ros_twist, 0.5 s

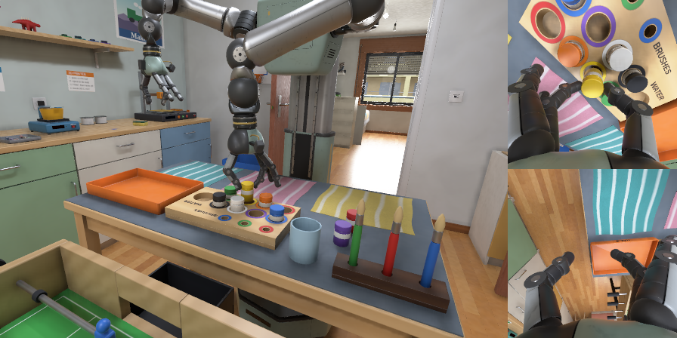R 479 -339 270, 1 1 -100, -15 99 1, 56, tips 0 -38 145, 23 99 132, 0 36 147, -23 99 132. L 546 137 79, -4 4 -100, 82 -57 -5, 28, tips 0 24 144, 23 -78 145, 0 -22 146, -23 -78 145. Base. Camera 1072 542 318, -77 -56 -29, -59 80 2

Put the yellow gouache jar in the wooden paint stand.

right_twist: {linear: {x: 0.000, y: 0.000, z: 0.000}, angular: {x: 0.00, y: 0.00, z: 0.00}}
right_gripper: {position: 0.056}
right_thumb: {thumb_x: 0.000, thumb_y: 0.000, thumb_z: 0.000}
right_index: {index_x: 0.000, index_y: 0.000, index_z: 0.000}
right_middle: {middle_x: 0.000, middle_y: 0.000, middle_z: 0.000}
right_ring: {ring_x: 0.000, ring_y: 0.000, ring_z: 0.000}
left_twist: {linear: {x: -0.001, y: 0.003, z: -0.001}, angular: {x: 0.00, y: 0.00, z: 0.00}}
left_gripper: {position: 0.013}
left_thumb: {thumb_x: 0.000, thumb_y: 0.000, thumb_z: 0.000}
left_index: {index_x: 0.000, index_y: 0.000, index_z: 0.000}
left_middle: {middle_x: 0.000, middle_y: 0.000, middle_z: 0.000}
left_ring: {ring_x: 0.000, ring_y: 0.000, ring_z: 0.000}
cmd_vel: {linear: {x: 0.000, y: 0.000}, angular: {z: 0.000}}
